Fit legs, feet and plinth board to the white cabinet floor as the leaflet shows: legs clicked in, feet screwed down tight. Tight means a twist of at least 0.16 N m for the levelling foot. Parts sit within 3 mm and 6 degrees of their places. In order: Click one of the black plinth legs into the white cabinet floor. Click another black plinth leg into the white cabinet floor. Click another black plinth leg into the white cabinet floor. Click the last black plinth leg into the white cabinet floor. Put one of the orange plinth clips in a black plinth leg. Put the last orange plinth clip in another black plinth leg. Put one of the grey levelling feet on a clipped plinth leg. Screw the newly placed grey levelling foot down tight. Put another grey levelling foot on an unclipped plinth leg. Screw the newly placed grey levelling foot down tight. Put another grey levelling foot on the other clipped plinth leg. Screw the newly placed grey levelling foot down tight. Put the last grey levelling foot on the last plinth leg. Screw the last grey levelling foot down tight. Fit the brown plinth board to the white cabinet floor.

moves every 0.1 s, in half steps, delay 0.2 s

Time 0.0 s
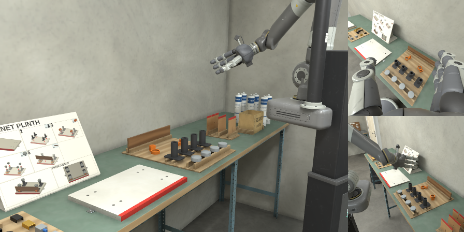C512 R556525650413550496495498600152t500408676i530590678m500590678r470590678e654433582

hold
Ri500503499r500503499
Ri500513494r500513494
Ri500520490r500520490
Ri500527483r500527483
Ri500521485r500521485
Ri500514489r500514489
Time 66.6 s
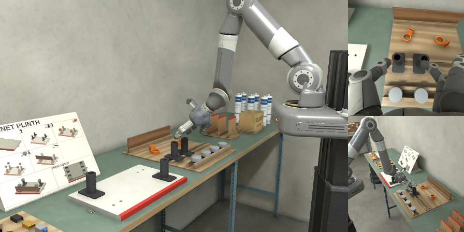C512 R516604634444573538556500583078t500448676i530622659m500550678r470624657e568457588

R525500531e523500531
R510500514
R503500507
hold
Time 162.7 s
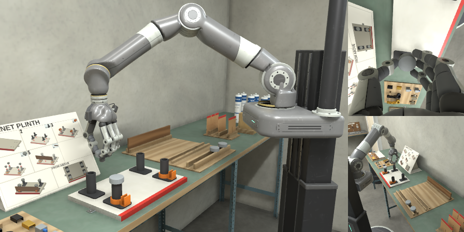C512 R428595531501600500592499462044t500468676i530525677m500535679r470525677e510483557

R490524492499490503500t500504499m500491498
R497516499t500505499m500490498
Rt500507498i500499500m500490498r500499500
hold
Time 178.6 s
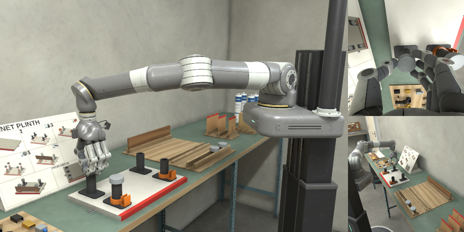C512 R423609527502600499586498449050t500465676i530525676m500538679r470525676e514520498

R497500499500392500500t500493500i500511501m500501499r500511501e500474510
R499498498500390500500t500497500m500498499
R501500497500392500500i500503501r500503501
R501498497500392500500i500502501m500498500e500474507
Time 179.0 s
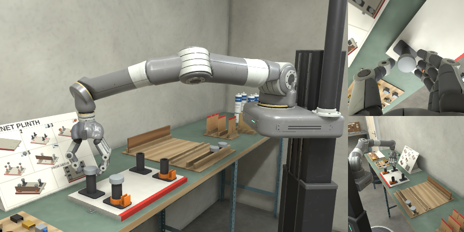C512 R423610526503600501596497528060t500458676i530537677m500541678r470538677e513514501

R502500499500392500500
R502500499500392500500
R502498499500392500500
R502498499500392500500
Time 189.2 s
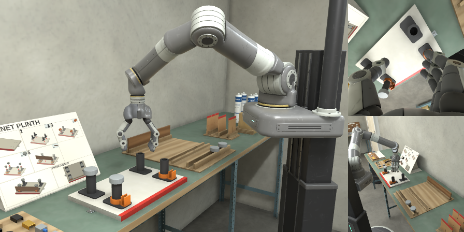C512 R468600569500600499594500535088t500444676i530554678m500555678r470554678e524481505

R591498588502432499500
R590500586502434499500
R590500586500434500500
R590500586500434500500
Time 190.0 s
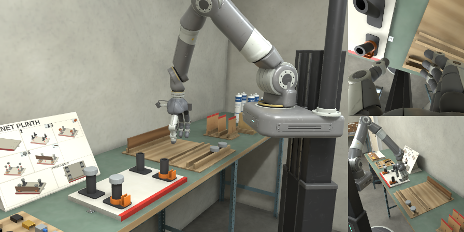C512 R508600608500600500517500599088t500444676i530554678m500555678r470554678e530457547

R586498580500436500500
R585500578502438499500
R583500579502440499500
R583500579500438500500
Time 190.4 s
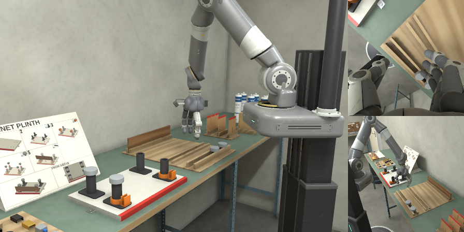C512 R528600626500600500467500594088t500444676i530554678m500555678r470554678e538452568

R582508577500440500500
R571524568500448500500
R555544552500460500500
R535560534502474499500
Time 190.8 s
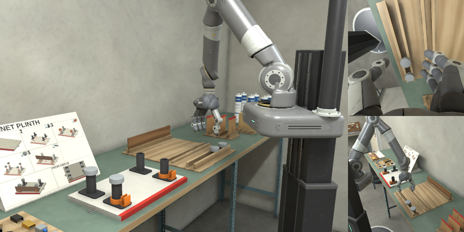C512 R546601643500600500429500570088t500444676i530554678m500555678r470554678e547453587

R518562516503486501500
R506548505
R502528499
hold
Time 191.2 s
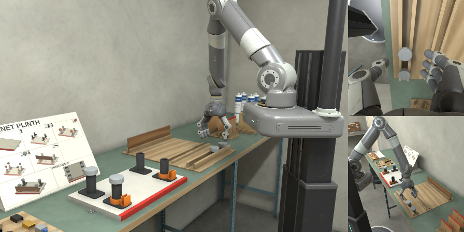C512 R553614650500600500417500556088t500444676i530554678m500555678r470554678e548460601

R499502498
hold
hold
hold
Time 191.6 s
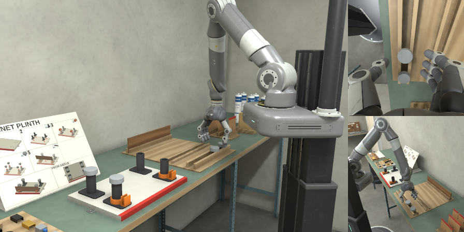C512 R553616649500600500417499556088t500444676i530554678m500555678r470554678e548461602

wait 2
R502508499t500506500i500494500m500493500r500493500
R501518497t500512500i500488500m500488500r500488500
R501530497i500488500m500488500r500488500
R501536497t500512500i500488500m500488500r500488500
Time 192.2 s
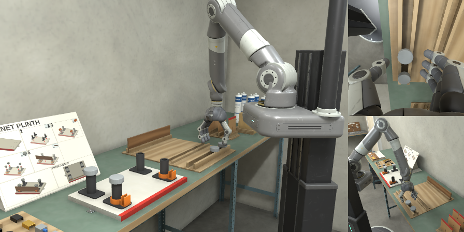C512 R553618649500600500417500556078t500448676i530549678m500549678r470548678e548462603

R501530497t500512500i500488500m500488500r500488500
R500522500500500500500t500512500i500488500m500488500r500488500e491516511
R500510500t500511500i500494500m500495500r500495500e491510504
Rt500506500i500495500m500495500r500495500e498502501
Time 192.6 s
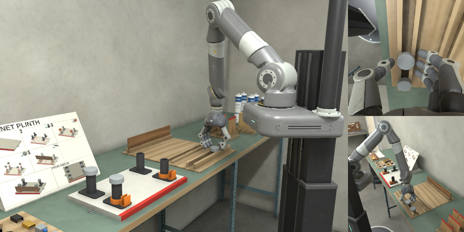C512 R553625649500600500417500556049t500462676i530534678m500534678r470534678e547466607

R500500500t500503499i500499499m500498499r500499499
Rt500507498i500496499m500493499r500496499
Rt500512496i500494498m500490497r500494498
Rt500513496r500494499
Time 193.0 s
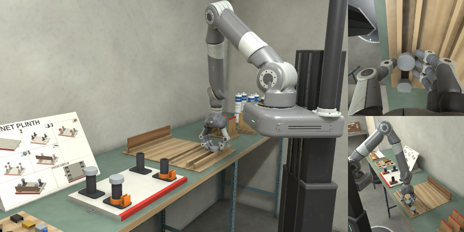C512 R553625649500600500417500556045t500466676i530530678m500534678r470530678e546466608

Rt500514496i500494499m500488497r500494499
Rt500512497m500486497
Rm500484497
Ri500498500r500498500
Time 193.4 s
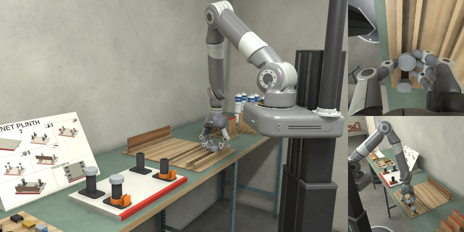C512 R553625649500600500417500556043t500469675i530523676m500535678r470523676e547466608

Rt500510498m500485497r500499500
Rt500509498i500501500m500487498r500501500
Rt500507499m500488498
Rt500505499i500503501m500489498r500502501
R500498500t500504499i500503501m500490498r500503501
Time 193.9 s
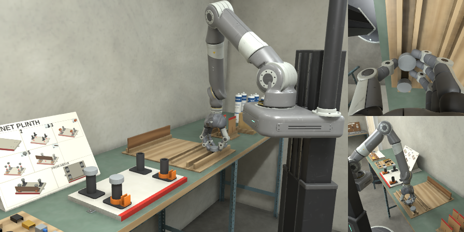C512 R553625649500600500417500556044t500469675i530522676m500536679r470522676e547466608

R500488500
R500474500t500504499
R499450498m500488498
R499428498t500506499m500487498r500499500
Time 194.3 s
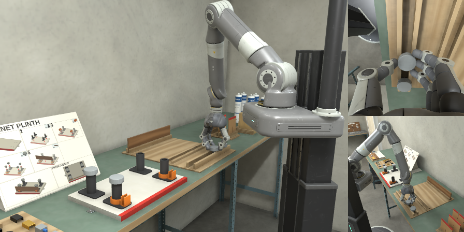C512 R553623649500600500417500556044t500468676i530525677m500535679r470525677e547464606

R495416493500494500500i500499500
R492412488499486498500t500508498m500488497
R483420475499470498500t500507498m500490498
R470432460499452498500t500506499i500501500m500491498r500501500
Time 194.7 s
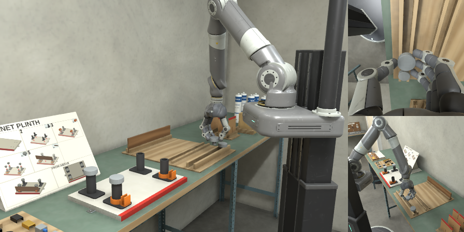C512 R552607648499600501416499553044t500467676i530525677m500534679r470524677e550453592

R456458443499432498500t500505499
R445484426499416498500m500492498
R438498419500408500500t500504499i500501500r500501500
R435500419500404500500t500505499m500490498
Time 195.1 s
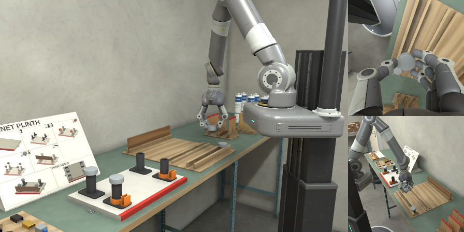C512 R545595637500600500401500514044t500467676i530525677m500534679r470525677e556445580

R435500416500400500500t500506499
R437500415500400500500t500507498i500499500m500489497r500499500
R435498416498402501500t500508498e498494472
R435500416497402499500e493498476
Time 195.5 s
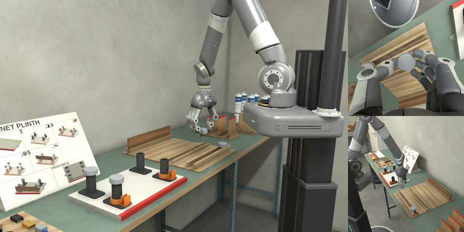C512 R530595619500600501419501442044t500467676i530526677m500534679r470525677e559442573

R434500414499402498500
R435500416500402500500t500507499m500490498
R437498415498402501500
R438500416498402501500
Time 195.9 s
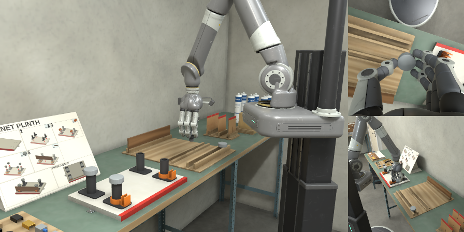C512 R516595600501600501482501402044t500467676i530525677m500534679r470524677e557441568

R437500417498402501500t500505499i500501500m500491498r500501500
R437500417498404501500t500504499m500492498
R441500424498412501500t500503499i500502500r500502500
R449502433498422501500
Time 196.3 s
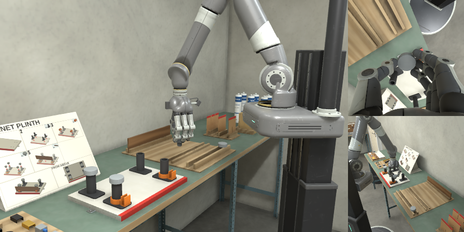C512 R502595581500600501556500417044t500467676i530525677m500534679r470525677e553443566

R460512445498438501500t500505499m500490498e472516512
R470520460500454500500t500508498i500498500m500490498r500498500e471520525
R484526480500474500500t500512497i500496499m500488497r500496499e475520524
R493526493498490501500t500513496i500496499m500487497r500496499e481516518
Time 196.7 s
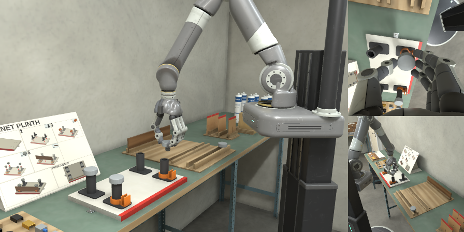C512 R491597567500600500591500459044t500466676i530526677m500534679r470526677e546446568

R499514498t500512497
Rt500509498i500500501m500489498r500500501
Rt500507499m500489498r500501501
R500500500t500505499i500502501m500490498r500502501
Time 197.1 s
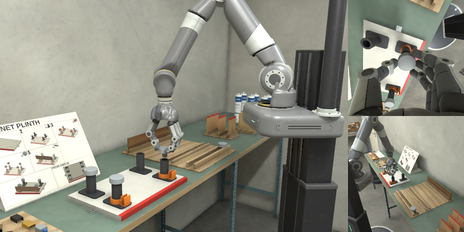C512 R490601565500600500594500467043t500468676i530523676m500535679r470522676e544449570

R500500500t500503499i500502500r500502500
Rt500503499i500503500m500491498r500503500
Rt500502499m500492498
Rt500503499m500492498
Rt500507499i500499500m500490498r500499500
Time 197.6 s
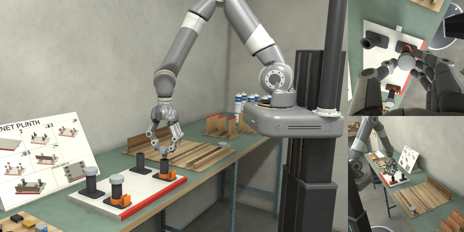C512 R490601565500600500594500466044t500467676i530526677m500534679r470525677e544449570

Rt500511497i500497499m500488497r500497499
Rt500515496i500495499m500486497r500495499
Rt500514497
R500500500t500510498i500498500m500488498r500499500
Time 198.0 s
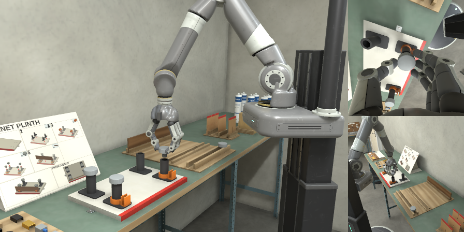C512 R490601565500600500594500466043t500467676i530524677m500534679r470524677e544449570

R500506500499500498500t500507498i500501500m500489497r500501500
R498510501499500496500t500504499i500503501m500489498r500503501e488512515
R498514501t500502500i500504501m500490498r500503501e487512516
R498516501m500491498r500503501e487512513
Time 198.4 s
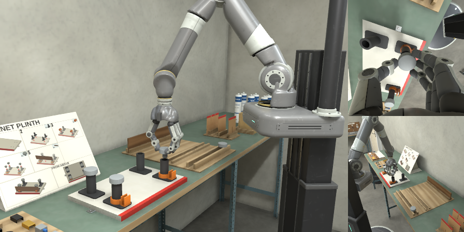C512 R490602565502600500594498466044t500468676i530523677m500535679r470523677e542450572

R499514498t500502499i500503500m500492498
R500510500t500502499r500502500
hold
Rt500505499i500499500m500491498
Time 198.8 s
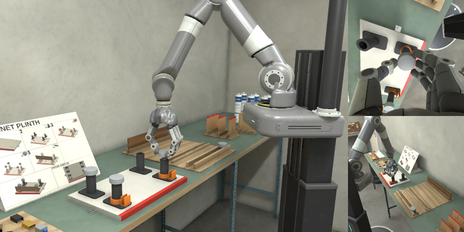C512 R489605565502600500594498466045t500466676i530527677m500534679r470526678e540452573

R502500499t500509498i500497500m500490498r500498500
Rt500514496i500495499m500487497r500495499
Rt500516496i500495499m500486497r500494499
R500504500500502500500t500512497i500497499m500487497r500497499
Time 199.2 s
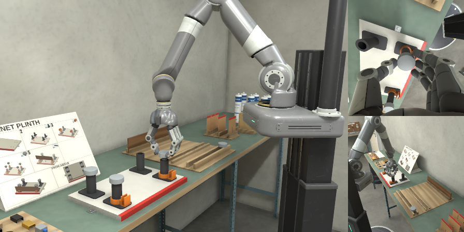C512 R490605565502600500594498466044t500467676i530524677m500534679r470525677e540452573

R500508500500504500500t500507498i500501500m500488497r500501500
R500508500500512500500t500504499i500503501m500488497r500503501
R500508500500526500500
R500506500500562500500t500506498
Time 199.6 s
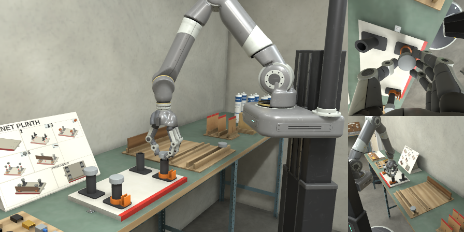C512 R489607565502600500592498462044t500468676i530523677m500534679r470523677e539453573

R501502502500598500500t500509498i500499500r500499500
R501502502500612500500t500511497m500488497
R501502502500616500500t500512497i500498499m500487497r500498499
R503502501500618500500t500513497i500497499m500486497r500498499
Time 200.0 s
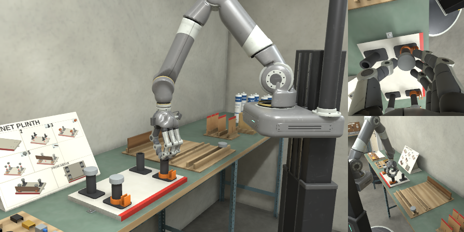C512 R489607566501600498551498414043t500467676i530524677m500534678r470524677e538452568

R502502499500618500500t500514496m500485497r500497499e494498456
R502502499500616500500
R502502499500616500500
R502502499500616500500
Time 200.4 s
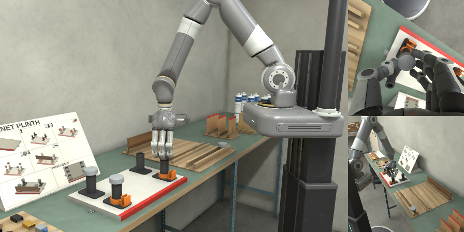C512 R490607566499600498464498407043t500467676i530521676m500534678r470521676e537451560

R501502497500616500500
R501502497500614500500
R499502498500614500500e493508440
R499502498502616499500
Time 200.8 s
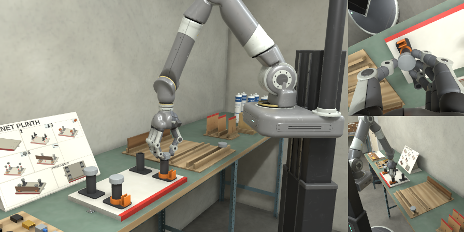C512 R490607566498600499405497469043t500468676i530521676m500534679r470520676e536451551

R499502498502616499500
R499502498500616500500
R497502499500616500500
R497502499502614499500
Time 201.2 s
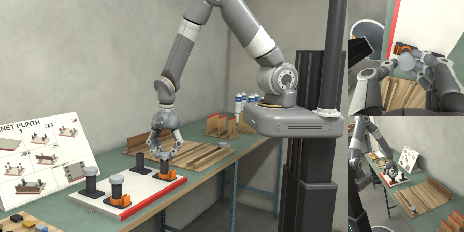C512 R490607565498600501417498555043t500468676i530521676m500534679r470520676e535454537

R497502499502614499500
R498502501500616500500
R498502501500616500500
R498502501500616500500
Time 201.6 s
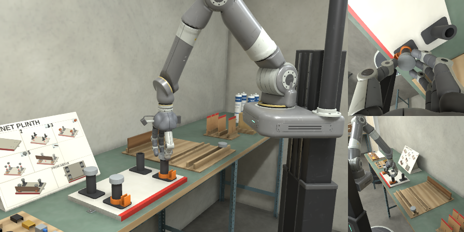C512 R490607565500600502491498600043t500468676i530521676m500534679r470520676e534459523

R498502501500616500500
R499502503500614500500
R499502503500614500500
R499502503500616500500
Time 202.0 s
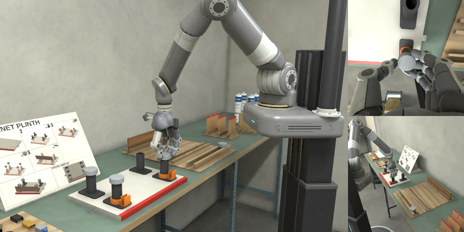C512 R490608565501600502572498570043t500468676i530521676m500534679r470520676e532468510

R501502502500616500500e491556448
R501502502500614500500
R501502502500614500500
R502502503500614500500
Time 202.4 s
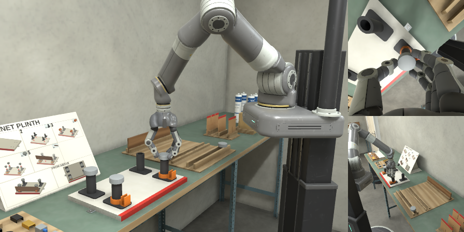C512 R489608565502600500599498488043t500468676i530521676m500534679r470520676e531479498

R501502502500606500500
R503502501500566500500
R502502499500524500500
R502502499
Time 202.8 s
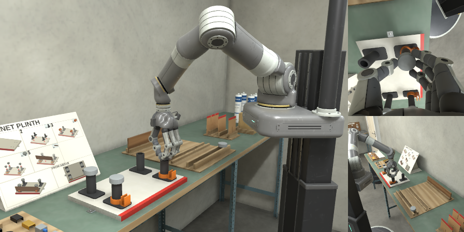C512 R489608566502600499566498425043t500468676i530521676m500534679r470520676e529489492

hold
Rt500510498m500487497
R502502499500502500500t500504499m500495499
Rt500499500i500501500m500501500r500501500
R502502499500484500500t500498500i500502500m500502500r500502500
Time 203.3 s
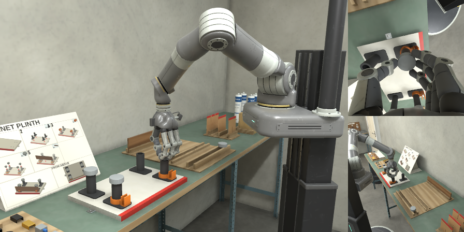C512 R489608566502600498564498423044t500467676i530521676m500534679r470520676e529489492

R502502499500456500500t500497500i500504500m500503500r500504500
R502502499500424500500t500496500i500505500m500504500r500505500
R502500499500398500500t500491500i500514501m500507500r500515501
R502500499500388500500t500491500i500514502m500503500r500514502
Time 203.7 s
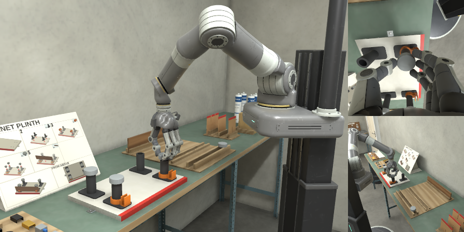C512 R490608565502600499585498447050t500464676i530525676m500537679r470524676e530485494

R500500500500386500500t500496500i500511501r500511501
R500500500500386500500m500499499r500506500
R502498499500386500500t500501500r500503500
R503498501500386500500i500501500
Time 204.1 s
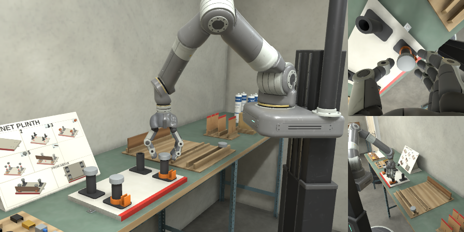C512 R490608565502600501595498532060t500457676i530538678m500540679r470538678e531474504

R503500501500386500500
R500500500500386500500e506462554
R500500500500386500500
R501500502500386500500
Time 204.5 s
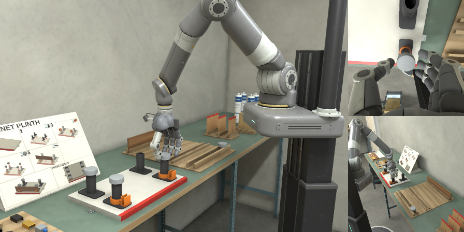C512 R490608565500600503535497594059t500458676i530539678m500540678r470539678e532464516

R501500502500388500500
R501500502499388498500
R501500502499386498500
R501500502500386500500
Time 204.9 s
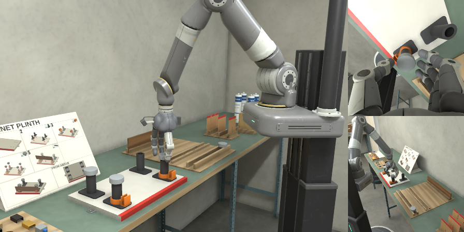C512 R490608565499600502450498587059t500458676i530539678m500540678r470539678e534457530

R501500502500388500500
R498498501500386500500e504488553
R498498501500386500500
R498500501499386498500
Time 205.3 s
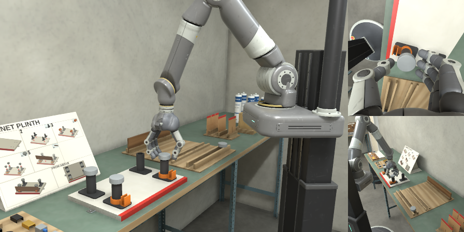C512 R490608566497600501401497516059t500458676i530539678m500540678r470539678e535453543

R499502503499388498500
R498500501500388500500
R500500500500386500500
R500500500500388500500e503502539
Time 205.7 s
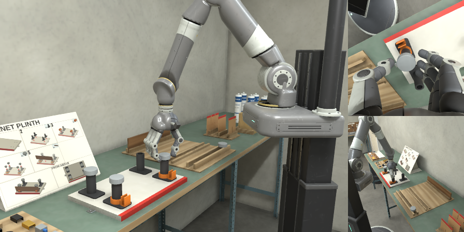C512 R490609566498600499425498434059t500458676i530539678m500540678r470539678e536452554

R500500500500388500500
R499500498499386498500
R499500498499386498500
R497502499500388500500
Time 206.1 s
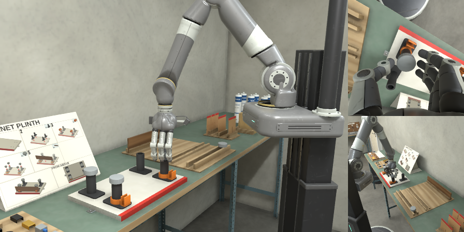C512 R490608566500600498504498400059t500458676i530539678m500540678r470539678e536452564

R499502498500388500500
R501500497500388500500e503506529
R502500499500392500500
R502500499500430500500
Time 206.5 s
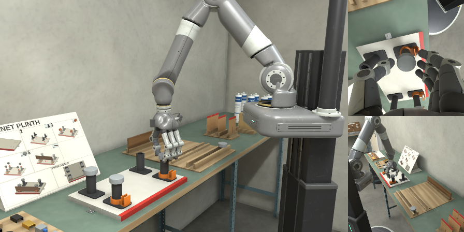C512 R489609565502600499580498440059t500458676i530539678m500540678r470539678e537454571

hold
R500500500500498500500
hold
Rt500503500i500497500m500497500r500497500
